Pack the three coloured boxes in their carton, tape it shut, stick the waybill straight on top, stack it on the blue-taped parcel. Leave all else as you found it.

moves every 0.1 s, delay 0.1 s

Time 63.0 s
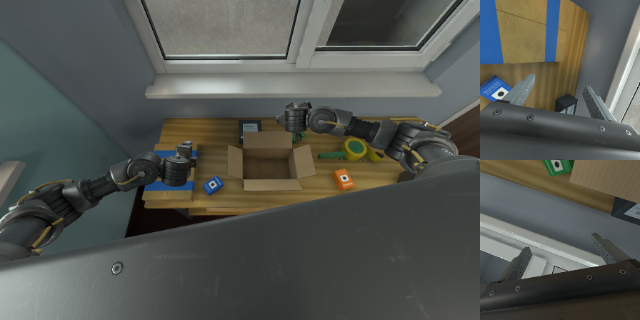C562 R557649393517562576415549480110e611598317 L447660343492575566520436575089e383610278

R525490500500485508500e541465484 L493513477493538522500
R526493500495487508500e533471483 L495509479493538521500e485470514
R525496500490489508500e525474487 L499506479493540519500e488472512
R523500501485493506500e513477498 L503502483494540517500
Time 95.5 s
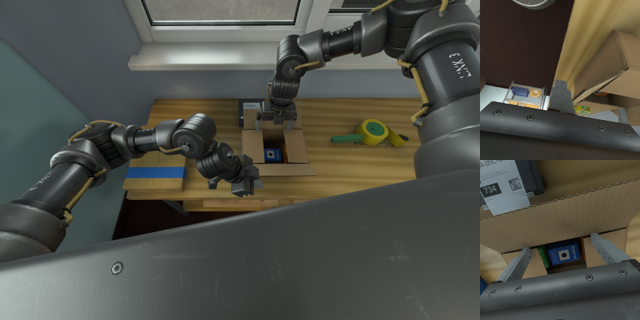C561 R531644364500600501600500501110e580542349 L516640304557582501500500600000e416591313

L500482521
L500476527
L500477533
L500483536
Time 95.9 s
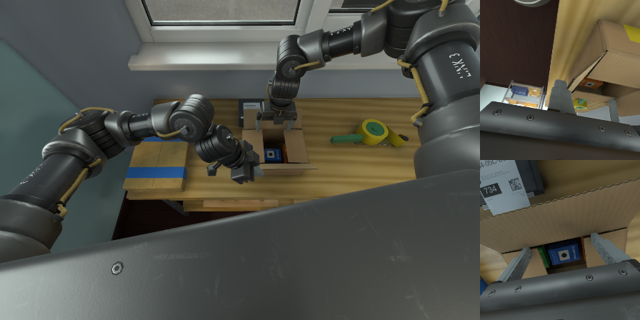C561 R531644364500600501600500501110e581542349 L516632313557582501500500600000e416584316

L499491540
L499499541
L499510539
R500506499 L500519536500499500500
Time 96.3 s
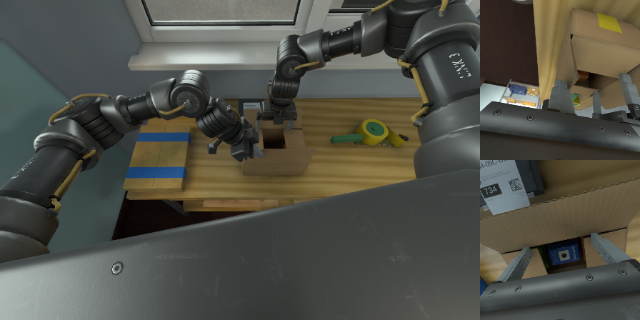C561 R531644364500600501600500501110e580542349 L516629328557582500500500600000e417578318

R501499500 L500528529e505507498
R503488501 L500532522
R507469505 L499530513
R510457511 L499522506
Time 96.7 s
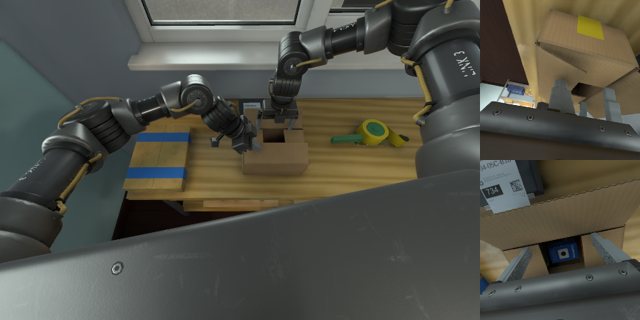C562 R532641363500600500600500501110e581540348 L516640338557582500499500600000e419581317

R513466529 L499513501
R515483547e496487499
R515501552
R512512547
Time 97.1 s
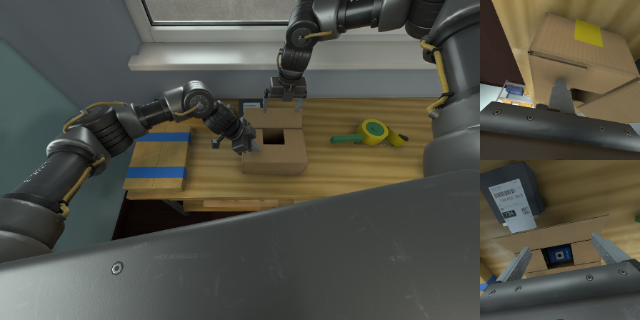C561 R538629378500600500600500501110e584532347 L516643340557582501499500600000e419583317

R507527527
R502534508
R501517489
R500492478
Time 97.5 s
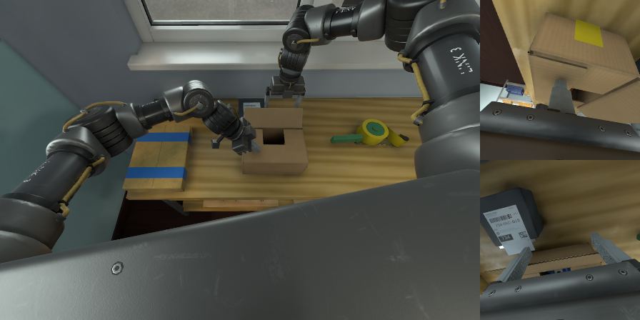C562 R540639386500600500600500501110e578538349 L516643340558582501499500600000e419583316

R500477470
R501477464
R501484460
R501492459e515490494
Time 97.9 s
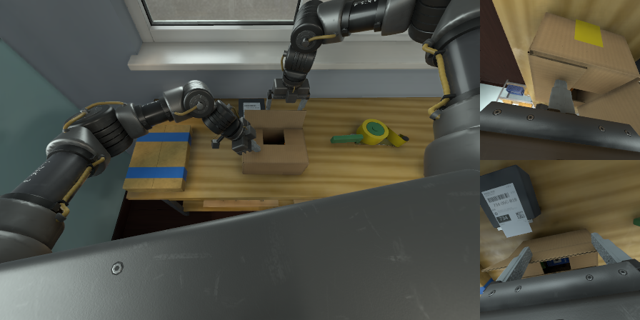C562 R541630374500600501600500500110e586533347 L516643340558582501499500600000e419583317

R501503459e511497496
R500514461499499500500
R500526467
R501532474
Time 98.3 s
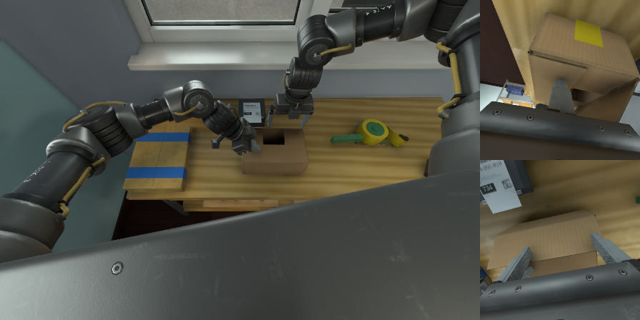C561 R540633357500600501600500501110e592532345 L516643340558582501499500600000e419584317

R501531483
R501524491 L500504500
R500509498 L500498498
R500493503 L499490496
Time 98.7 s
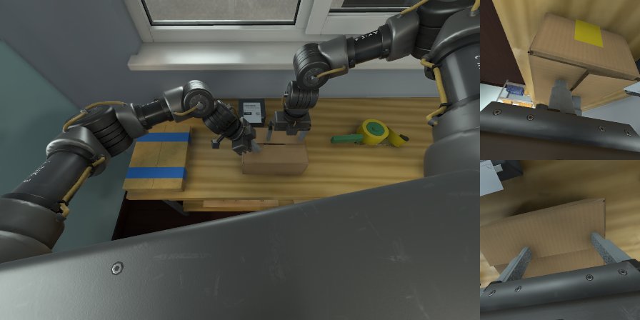C562 R541643351500600501600500501110e592541346 L516643340557582501499500600000e419583316

R500477507 L498477492
R500466511 L496467488500500500540
R500461513e500470496 L492461486500500500540
R499460514 L489460486500500500540
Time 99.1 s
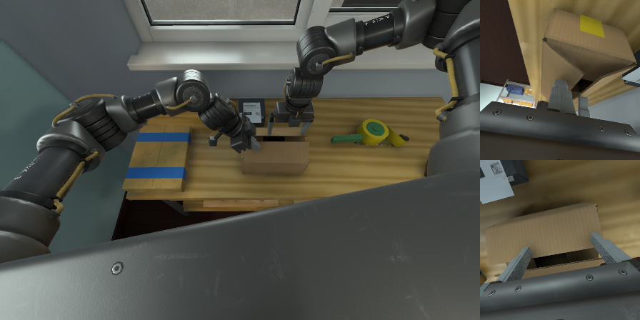C562 R541633354500600500600500501110e593535344 L514632336557582501499500600006e417579317

R499468512 L490469488499501500540
R500479508 L493480492499501500540
R500490504 L497490497500500500540
L499497499500500500540
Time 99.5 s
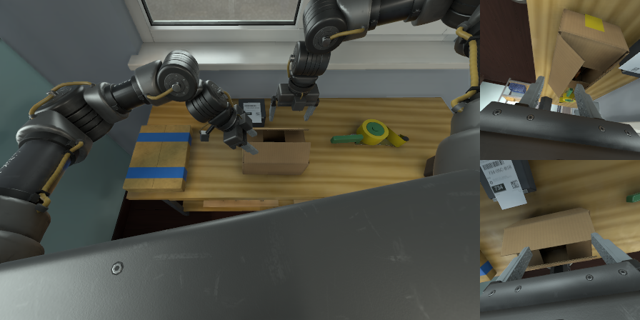C562 R541621358500600500600500501110e593526343 L511621332557582501499500600064e413573319

R500500501 L500500499500500500539
hold
hold
R505498497500500504460 L498501503504507500460
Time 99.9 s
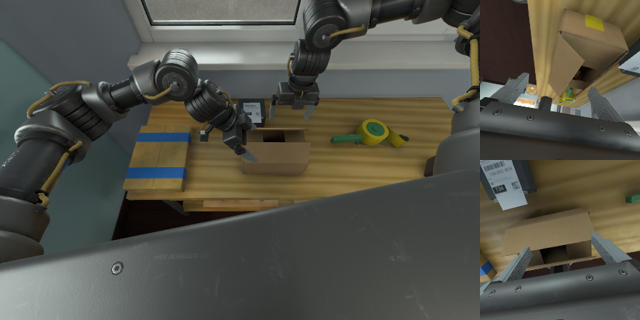C562 R541621358500600500600500501110e593525343 L511621332557582501499500600110e413572319

R512496493500500508460 L495502507510515500460
R523499488500500515460 L492505511517524499460
R531504484500500520460 L490509514522531499460
R534512482500501524500 L489513515525534499465e487495498
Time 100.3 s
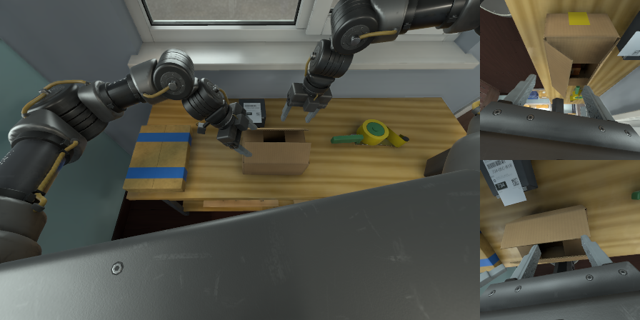C562 R548621355485599500599515501069e607527337 L508622335558581500525482595078e411571319

R532519482500501525500 L489514515526535499500
R529527484500501525500 L488515514526536498500
R523531487500501524500 L488515514526535498500
R515535491500501518500e521524470 L488517513526535498500
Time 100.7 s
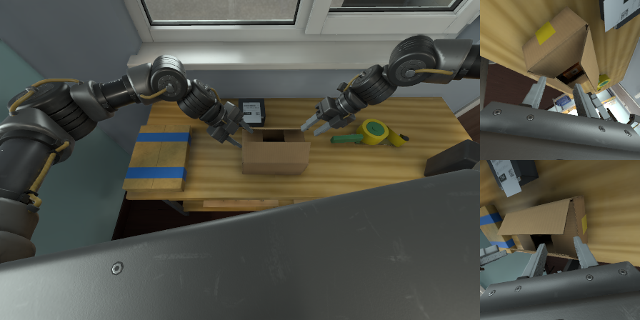C562 R560629348451587501587549500050e636542314 L503628342560580500565451558051e405569318

R507535495500500511500e505517492 L490518512526534499500
R500530498500500506500e498513502 L493524510522528499500
R497521499 L497529507515520499500
R497511500 L501527503508511499500
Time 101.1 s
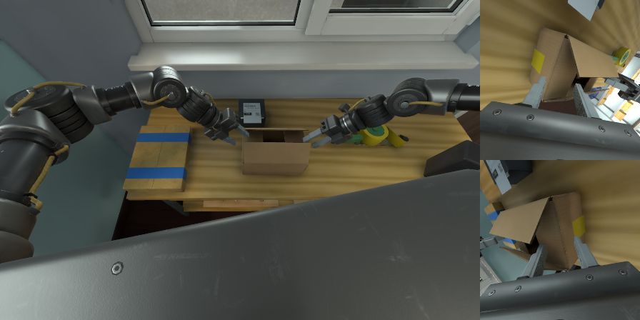C562 R563643346438579501579562500050e641550307 L500638346561579500579439507051e404570317

R499503500 L503519501
L502512499
hold
hold
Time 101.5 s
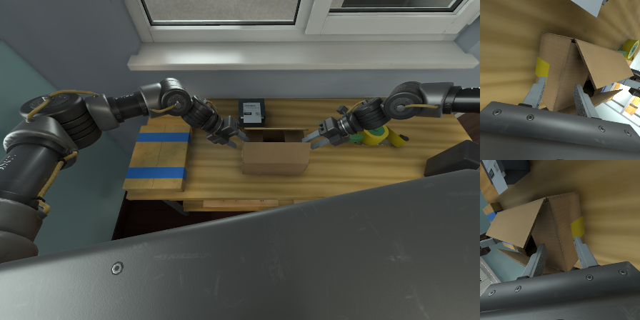C562 R562644346438579501579562500050e640552308 L501645347562579500579438499051e406575316

hold
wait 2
L500499498
hold
hold
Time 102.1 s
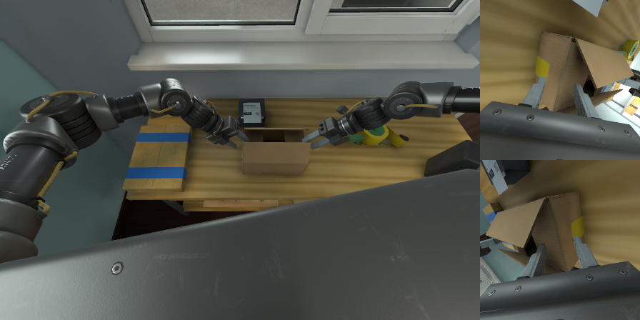C562 R562644346438579501579562500050e640552308 L501645346562579500579438499051e406575316

hold
R495502500 L505502499
R490504500 L510504499
R487504500 L513504500
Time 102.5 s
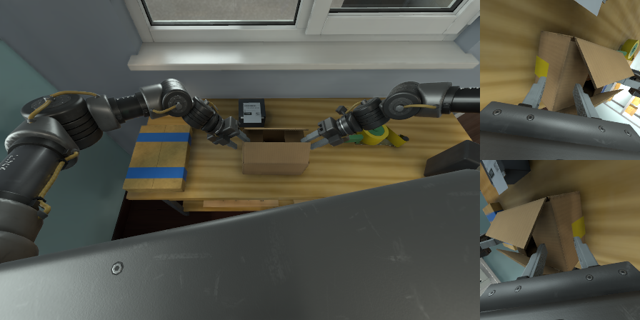C562 R561645346438579501579562500050e640552309 L502645346562579500579438499051e406575316

R487502500 L512503501
R489501500 L511501500
R491500500500499500500 L509500499500499500500
R493499503500495500500 L507499496500495500500
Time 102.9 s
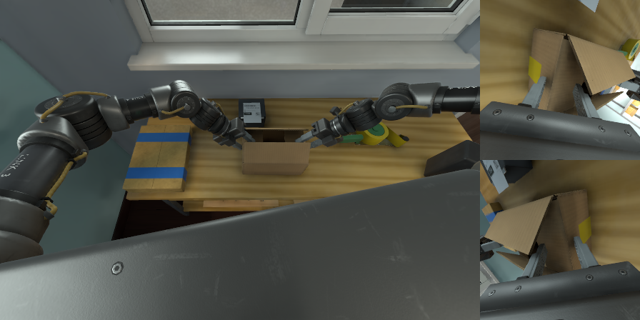C562 R557646346439579501579561499051e638553312 L506646346561579500579439500052e411576317

R493500508500489501500 L507499491500490499500
R492499515500483502500 L508500485500484498500
R490500518500478502500 L509499481500479498500
R488500519500475502500 L511499480500477497500
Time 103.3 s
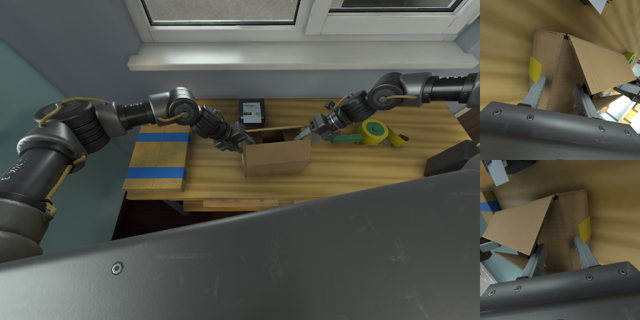C562 R556646350441580490579560513052e633552318 L507646342558580511579441513052e409579316

R487499518500476503500 L512499482501477497500
R487499513500480503500 L512499485501481497500e506515495
R489499509500485503500 L512498489500486497500e508510498
R492499503 L509498495500492497500e505507498
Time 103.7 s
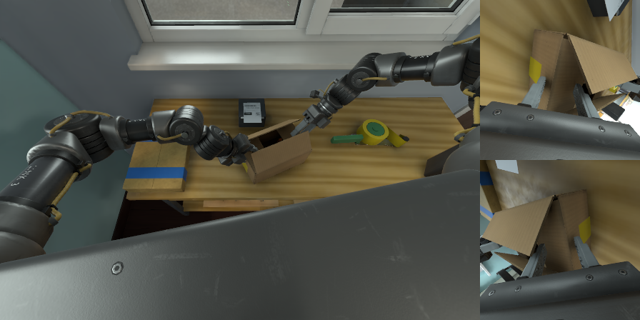C562 R554646357447580473572560536052e620550330 L509646335553580528572440535052e409585313

R494499499499497502500 Le502505498
L506498501501499497500
hold
hold
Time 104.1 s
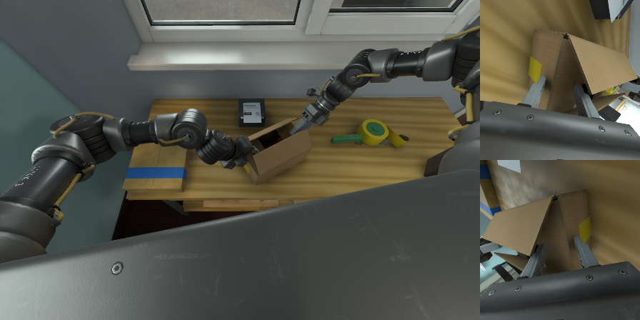C562 R553646359448581471570559539052e615550334 L510646334552580530570440539052e411586313

R500499500 L499498498
R506498503 L494498495
R511492505 L488494493
R513483506 L486486493
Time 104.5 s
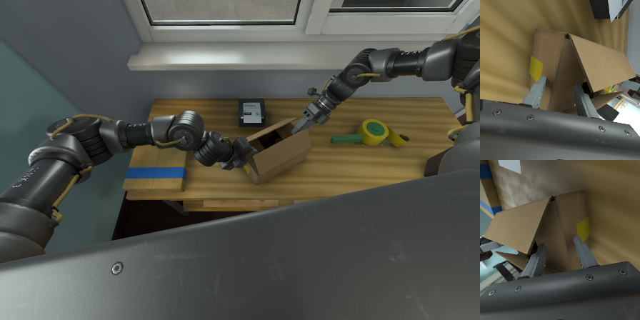C562 R555646359447579470569561539050e615550333 L508646332553579530569439539051e408586312

R509466504 L491470495
R506455502499502500506 L497460498
R518470502494513495500 L500463500
R534496502488525489500 L501476500
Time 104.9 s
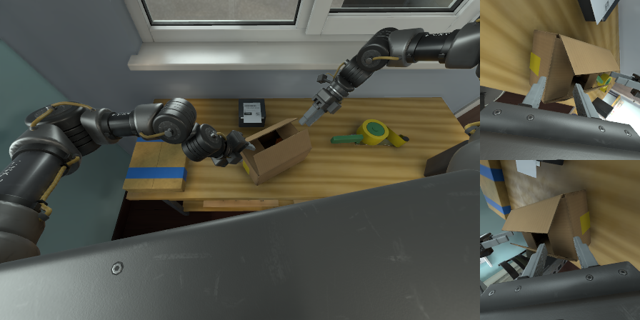C562 R559631361446579471571561536056e620542331 L505633331554578531568438539051e405579314

R544512503484534487500 L501489500
R546517504483537487500
R547519503484537487500 L500500500
R547518503484538487500
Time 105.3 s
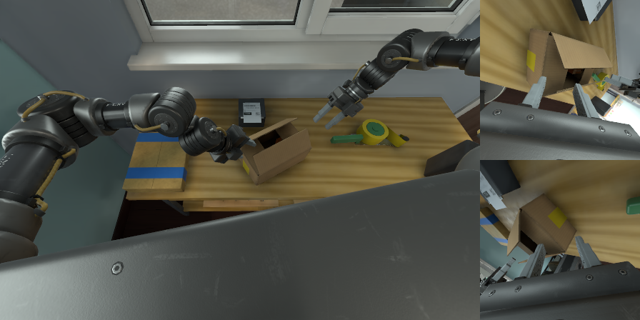C562 R577636362449583478586548483056e627544324 L505629331553579531569438539051e406574316

R547518503485538488500
R547518503485538490500
R547518504485539491500
R546518503486539491500
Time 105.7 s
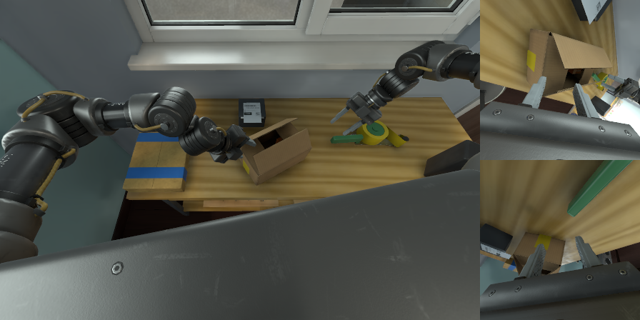C562 R597644364453587486567526430056e632549319 L505629331553579531569438539051e406574317

R547518503487540492500
R544517503488538493500
R535513502490530495500
R522508502494519497500
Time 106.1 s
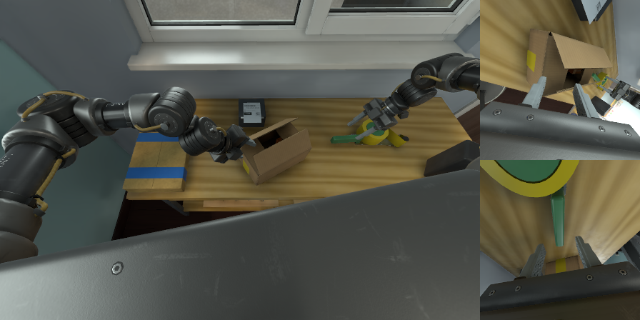C562 R616651365457590495520504402056e635554315 L505629331553579531569438539051e406574317

R511504501497510498500
R503501501
hold
hold
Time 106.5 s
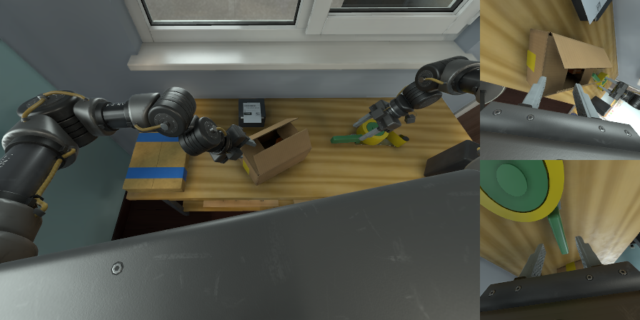C562 R621652366458591497507500400056e635556314 L505629331553579531569438539051e406574317

R499509500
R499519500
R499526500
R499528500
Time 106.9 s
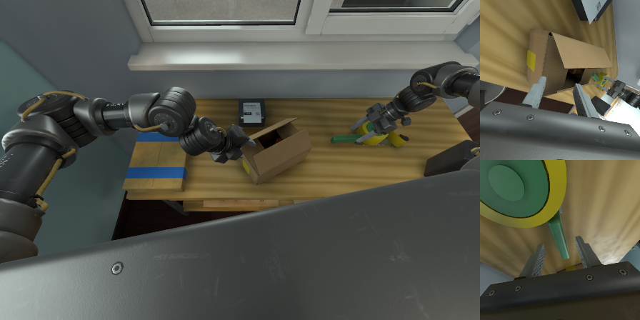C562 R620658366458591497508500400056e634558316 L505629331553579531569438539051e406574317

R499526499
R500521499
R500511500
hold
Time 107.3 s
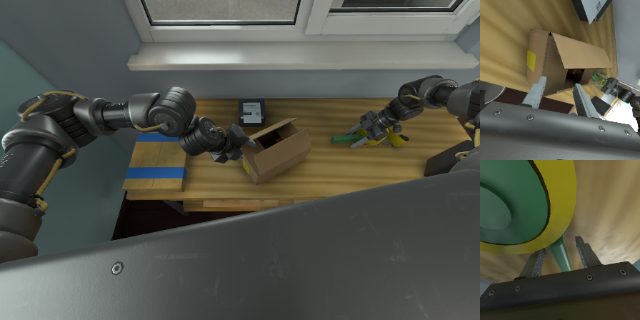C562 R620668365458591496508500400056e630565318 L505629331553579531569438539051e406574317

R500500500
R500500499500500500460
R500500499500500500460
R500500500500500500460
hold
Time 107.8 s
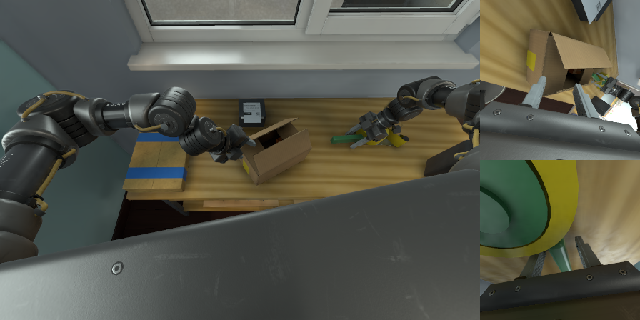C562 R620668366458591497508500400048e630566318 L505629331553579531569438539051e406574317

R500499500500500500468
hold
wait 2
R500498500
R500493500
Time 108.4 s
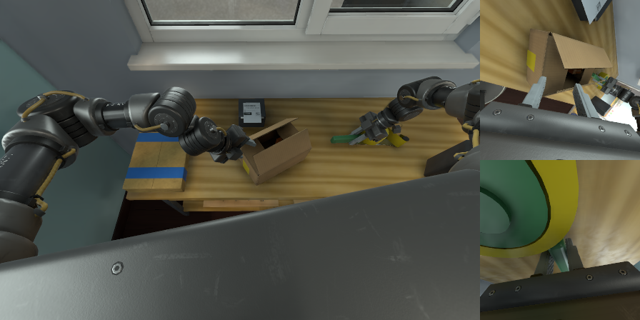C562 R620668366458591497508500400022e630566318 L505629331553579531569438539051e406574317

R500486500
R500477500e510480494
R500468500
R500461500
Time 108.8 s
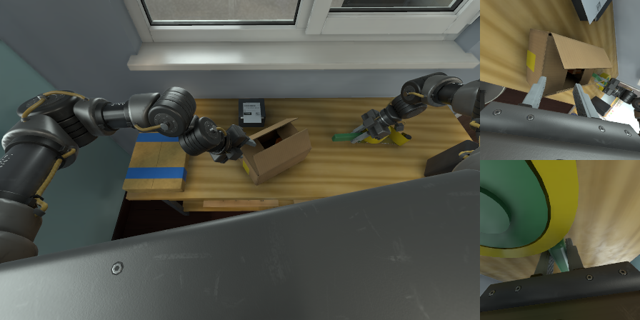C562 R620663365457590496508500400022e632562317 L505629331553579531569438539051e406574316

R500460500
R500468500
R500477500
R500487500
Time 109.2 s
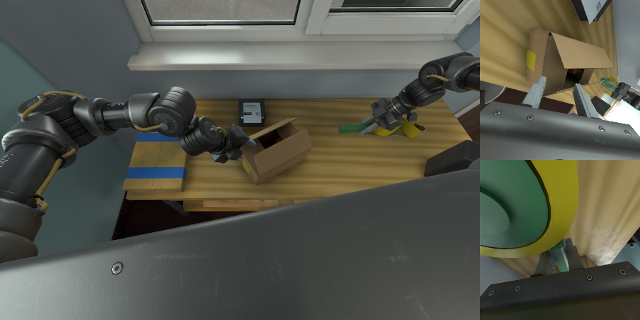C562 R620648366458591497507500400022e636553313 L505629331553579531569438539051e406574317

hold
hold
hold
R498491505504502501500 L501498500496494497540
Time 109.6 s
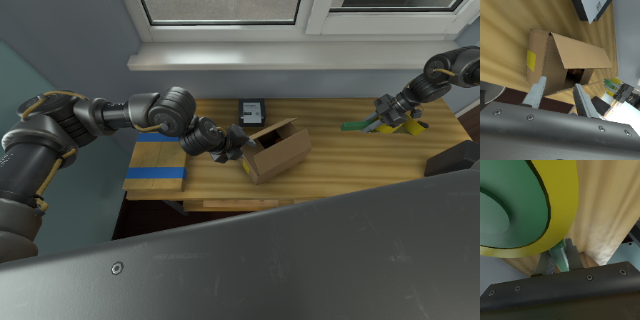C562 R620645365457590496508499400022e637552313 L505629331553579531569438539051e406574317

R496482511508504504500 L502497501491486493540e500500500
R492469519516508511500 L504496502485477489540
R488458526522512518500 L505495503480470486540
R487451529524518523500 L507494503478468484532
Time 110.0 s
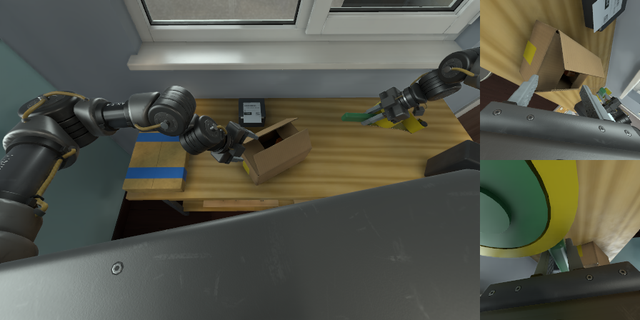C562 R617637372447584514498516401022e642551306 L506627332555577531548440564085e406574316

R486449531522522526500 L506494503478467483500
R482449530519523529500 L505495503477468483500
R478451527517522530500 L505495504477469483500
R472457522517520532500 L506496504477470483500
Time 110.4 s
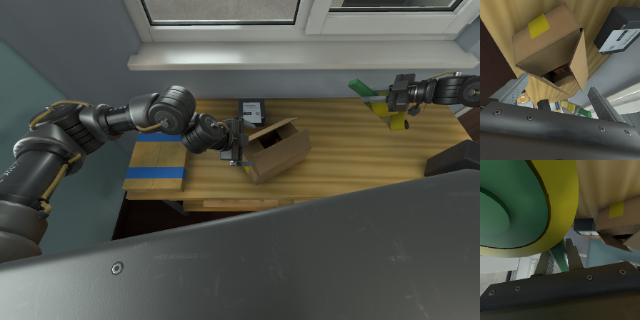C562 R610617385431549553459535415022e650552289 L509625334558574533498461592110e406579315

R467463517516518532500 L506496504478471484500
R461470510516516534500 L505503503481476486500
R456476503517514536500e483537527 L504512503486482489486
R454483491518512536500e476549531 L501521501492489494500
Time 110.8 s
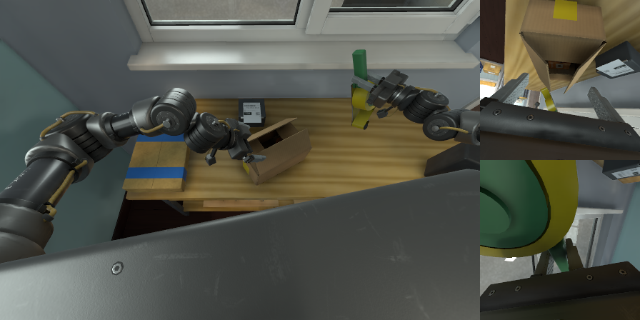C562 R596603391435501576426524437022e649558289 L512625335561571534457494590110e407585313

R456487481518510534500e470559526 L500523500497496498466
R460493470513507525500e476554510 L500523498
R464496463508504513500e488538493 L500519498500500500500
R472497466504501505500e497522487 L500517497
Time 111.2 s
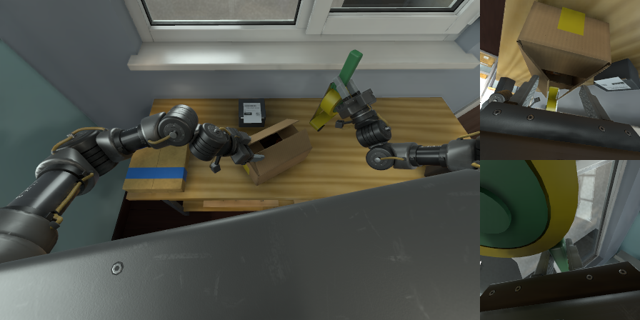C562 R579599382454461580413502451022e640579298 L512634335562571534451500587076e407594307

R481497476e500513488 L499517498500500500496
R490498489 L499516500
R496499497 L499516500
R499499500 L499514500
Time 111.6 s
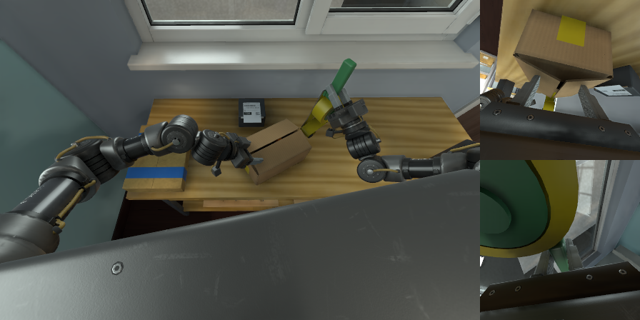C562 R572598374455458579413500451022e639585294 L512640335562570535451501587072e406599304

L499513499
L499510499
hold
hold
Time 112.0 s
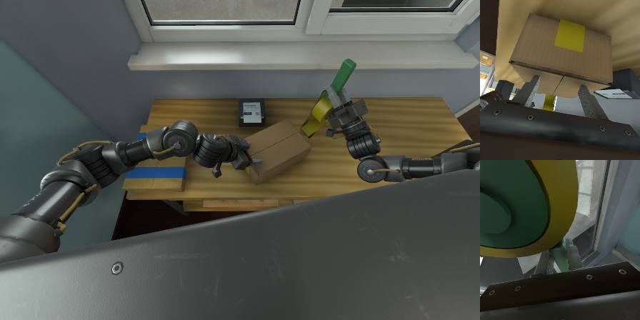C562 R572598374455458579413501451022e639585294 L512643336562570535451500587072e406601302

hold
R492507498
R485514495501501501500e490522495
R483514493e489525491 L499506499
R485509493e493518491
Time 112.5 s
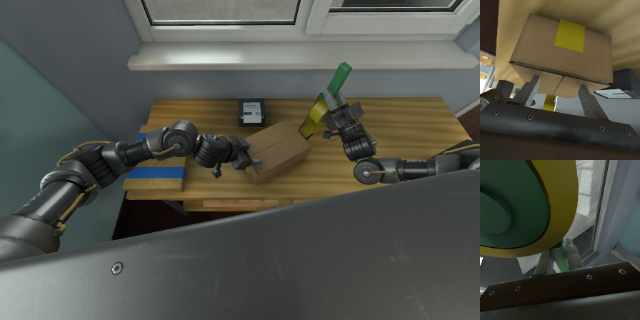C562 R569601373455458579413501451022e637589293 L512643336562570535451500587072e406601302

R487503493e496511494
R489500494e498507495
R492496497499499502500e500503496
R495491498e502500496
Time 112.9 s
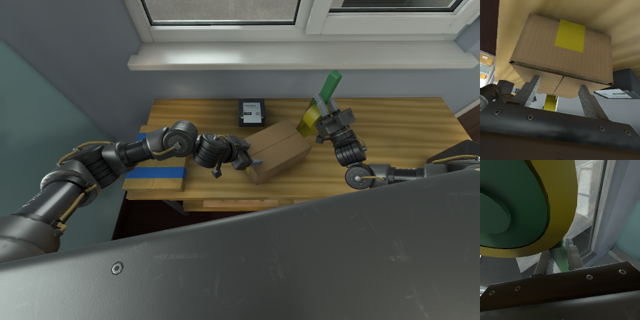C562 R564604370455457578412503452022e635595290 L512643335562570535451500587072e406601302

R496485498498499503500
R494481498499499502500
R489477496501500499500
R484475493502500496500
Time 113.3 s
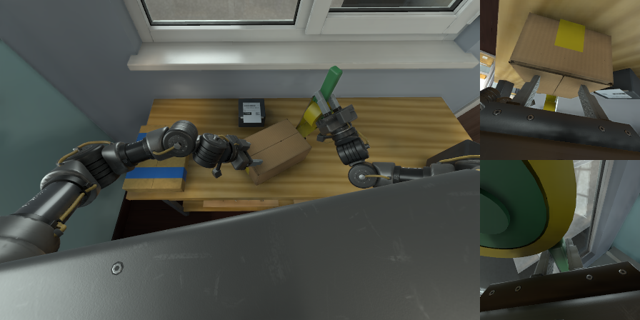C562 R562599369454457578413505451022e637593289 L512643335562570535451500587072e406601302

R478478488503499494500
R472484484504499493500
R471488484504499494500
R474492486503499494500
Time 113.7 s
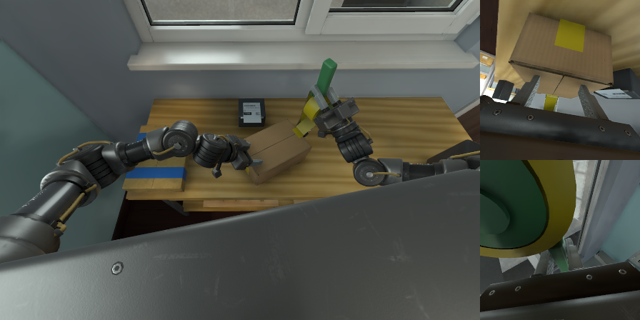C562 R555590365449458575414520452022e638589290 L512643335562570535451500587072e406601302

R480498490503499496500
R485503492503500496500
R485504493502500496500
R484505491501500498500e492509504
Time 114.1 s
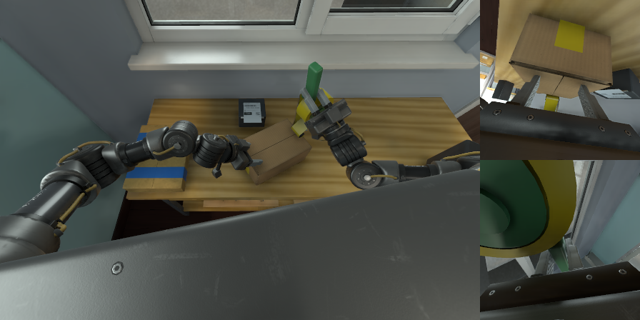C562 R546589360445459573416529453022e637592291 L512643336562570535451500587072e406601302

R479504489500500499500
R473504486 L500505500
R470504484 L500500500
R470503484 L499495504500502500500e498492505
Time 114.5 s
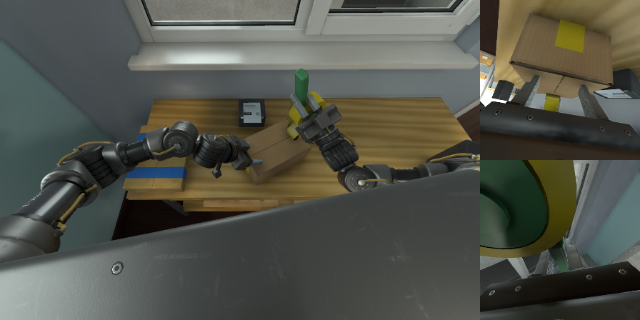C561 R537589355444459572417532454022e632597293 L512643336562570535451500587072e406601302

R470503484 L496492518502507493500e485494499
R469504482499499500500 L492493533504513486500
R461506478502499496500 L487496544506518481500
R453508474504500492500e466529499 L486497548508519479500
